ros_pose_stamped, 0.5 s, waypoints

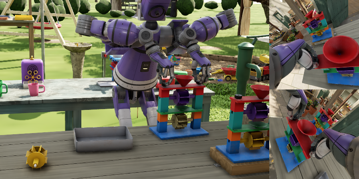R 523 -89 254, 0 0 -100, 83 56 0, 20, tips 15 28 124, 23 63 125, 6 64 125, -10 41 57. L 520 91 254, 1 0 -100, -92 -39 0, 20, tips 14 -28 124, 24 -62 125, 6 -62 125, -10 -42 57. Base. Camera 2098 -792 665, -91 32 -25, 32 95 4
right_pose: {position: {x: 0.5231, y: -0.0891, z: 0.2545}, orientation: {x: 0.468, y: 0.884, z: 0.000, w: 0.001}}
right_gripper: {position: 0.0203}
right_thumb: {thumb_x: 0.0151, thumb_y: 0.0283, thumb_z: 0.1244}
right_index: {index_x: 0.0233, index_y: 0.0633, index_z: 0.1252}
right_middle: {middle_x: 0.0056, middle_y: 0.0638, middle_z: 0.1251}
right_ring: {ring_x: -0.0097, ring_y: 0.0411, ring_z: 0.0573}
left_pose: {position: {x: 0.5203, y: 0.0906, z: 0.2539}, orientation: {x: 0.835, y: -0.550, z: 0.004, w: 0.000}}
left_gripper: {position: 0.0196}
left_thumb: {thumb_x: 0.0142, thumb_y: -0.0277, thumb_z: 0.1242}
left_index: {index_x: 0.0235, index_y: -0.0625, index_z: 0.1255}
left_middle: {middle_x: 0.0060, middle_y: -0.0622, middle_z: 0.1249}
left_ring: {ring_x: -0.0099, ring_y: -0.0419, ring_z: 0.0567}
base: {forward: 0.0000, left: 0.0000, turn_left: 0.000}

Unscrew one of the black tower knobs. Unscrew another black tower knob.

right_pose: {position: {x: 0.5233, y: -0.0898, z: 0.2546}, orientation: {x: 0.357, y: 0.934, z: 0.001, w: 0.000}}
right_gripper: {position: 0.0273}
right_thumb: {thumb_x: 0.0157, thumb_y: 0.0242, thumb_z: 0.1247}
right_index: {index_x: 0.0235, index_y: 0.0676, index_z: 0.1254}
right_middle: {middle_x: 0.0056, middle_y: 0.0677, middle_z: 0.1253}
right_ring: {ring_x: -0.0097, ring_y: 0.0400, ring_z: 0.0585}
left_pose: {position: {x: 0.5201, y: 0.0897, z: 0.2542}, orientation: {x: 0.899, y: -0.438, z: 0.003, w: 0.001}}
left_gripper: {position: 0.0267}
left_thumb: {thumb_x: 0.0143, thumb_y: -0.0246, thumb_z: 0.1243}
left_index: {index_x: 0.0238, index_y: -0.0666, index_z: 0.1255}
left_middle: {middle_x: 0.0060, middle_y: -0.0660, middle_z: 0.1252}
left_ring: {ring_x: -0.0099, ring_y: -0.0412, ring_z: 0.0571}
base: {forward: -0.0003, left: -0.0003, turn_left: 0.000}
